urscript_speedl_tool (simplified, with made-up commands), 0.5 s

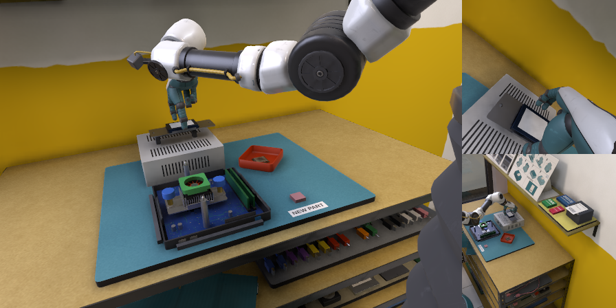R -148 225 718, 0 100 2, -35 -2 94, 71, tips 15 4 124, 24 89 125, 7 90 125, -10 41 66, -21 39 60. Base. Camera 356, -3 42 91, 100 7 0

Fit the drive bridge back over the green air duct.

speedl(in_tool([0.000, -0.001, 0.024, 0.00, 0.00, 0.00]), a=5)
rq_move(68)
set_thumb([0.000, 0.000, 0.000])
set_index([0.000, 0.000, 0.000])
set_middle([0.000, 0.000, 0.000])
set_ring([0.000, 0.000, 0.000])
set_little([0.000, 0.000, 0.000])
set_base([0.000, 0.000, 0.000])
